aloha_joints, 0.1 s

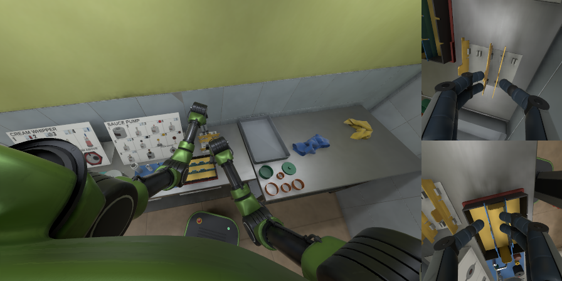R joints -39 9 98 -8 -73 -155, 464 92 103, -12 8 -99, -96 -28 9, 26, tips 0 -22 145, 12 21 146, -12 21 146. L joints -3 24 79 -10 -74 -146, 652 183 111, -9 -19 -98, 87 46 -17, 26, tips 0 22 145, 12 -21 146, -12 -21 146. Torso joints 728. Base. Camera 102 17 880, 53 12 -84, 22 -98 0
[-0.052, 0.418, 1.380, -0.180, -1.290, -2.544, 0.20, 0.000, 0.022, 0.145, 0.012, -0.021, 0.146, -0.012, -0.021, 0.146, -0.678, 0.162, 1.710, -0.147, -1.270, -2.703, 0.20, 0.000, -0.022, 0.145, 0.012, 0.021, 0.146, -0.012, 0.021, 0.146, 0.728, 0.000, 0.000, 0.000]

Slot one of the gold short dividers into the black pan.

[-0.062, 0.468, 1.250, -0.121, -1.194, -2.605, 0.21, 0.000, 0.022, 0.146, 0.012, -0.021, 0.146, -0.012, -0.021, 0.146, -0.607, 0.094, 1.803, -0.250, -1.281, -2.681, 0.20, 0.000, -0.022, 0.145, 0.012, 0.021, 0.146, -0.012, 0.021, 0.146, 0.728, 0.000, 0.000, 0.000]
